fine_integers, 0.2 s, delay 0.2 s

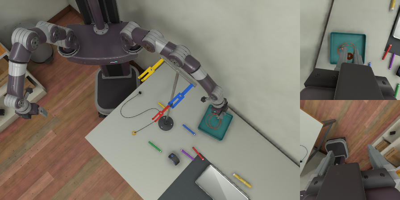R 467 -337 321, 0 0 -100, 0 -100 0, 94. L 480 689 175, 30 35 -89, 77 -64 1, 18. Base. Camera 871 245 1605, -33 2 -94, 5 100 0
46730,-33662,32051,-31415,-2,25,9400,48041,68877,17478,-26062,-12291,-6332,1836,0,0,0

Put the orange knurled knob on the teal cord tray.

46722,-33658,32037,-31410,-1,15,9400,48007,68794,9093,-26118,-12309,-6199,0,6,15,-4
